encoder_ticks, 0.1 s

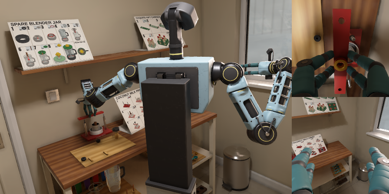R joints -13 22 66 143 -73 88 -112, 340 -315 1341, 76 62 -20, 62 -78 -9, 112, tips 19 -66 131, 19 66 131, -19 66 131, -19 -66 131. L joints -26 55 52 70 -127 97 20, 224 706 1040, 0 0 -100, 43 90 0, 23, tips 19 20 130, 19 -19 130, -19 -19 130, -19 20 131. Torso joints 884. Base. Camera -948 -330 1588, 85 43 -29, 43 -90 -8
1903,2298,2796,3673,1218,3046,779,112,19,-66,131,19,66,131,-19,66,131,-19,-66,131,1755,2676,2641,2846,605,3155,2271,23,19,20,130,19,-19,130,-19,-19,130,-19,20,131,884,0,0,2048

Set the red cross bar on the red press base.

1903,2297,2796,3673,1218,3046,779,112,19,-66,131,19,66,131,-19,66,131,-19,-66,131,1759,2677,2637,2845,604,3150,2272,8,19,10,127,19,-1,123,-19,-1,123,-19,2,124,884,0,0,2048
